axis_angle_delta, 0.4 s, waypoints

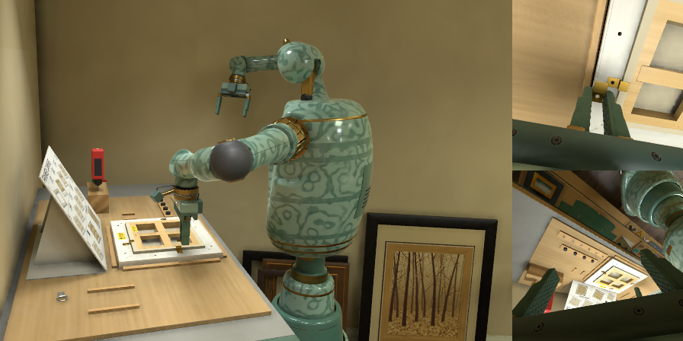R 449 -332 1245, 0 38 -92, -100 0 0, 110. L 284 365 961, 0 0 -100, 62 -78 0, 15. Base. Camera -301 1479 1450, 32 -92 -22, -94 -34 5

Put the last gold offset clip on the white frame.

right position: 0.0 0.0 0.0
left position: 4.7 -16.4 0.1; rotation: -0.20 0.08 0.98 1.3; gripper: 0.0
base: 0.0 0.0 0.0
